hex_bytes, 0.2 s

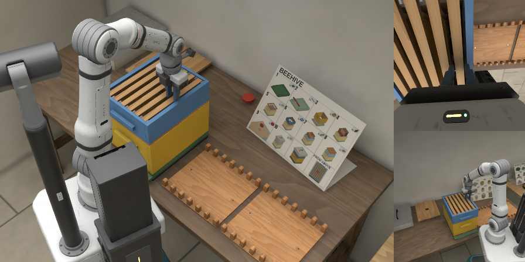R -82 1242 1326, 0 100 0, 73 0 -68, 25. Base. Camera 1552, 0 73 68, 100 0 0

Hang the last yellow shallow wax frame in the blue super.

800800741800800800C57800800800
